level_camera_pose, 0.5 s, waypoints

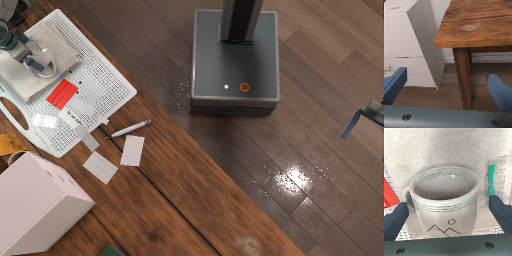R -537 1072 560, 8 99 12, -68 -4 74, 110. L 492 1008 238, -52 37 -77, -74 24 62, 110. Camera 1156, 0 96 28, 100 0 0
R366768390508599512432496574110 L623752310448537423426524562110

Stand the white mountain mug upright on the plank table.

R366774390516598513432502574110 L623752309448537423426524562110
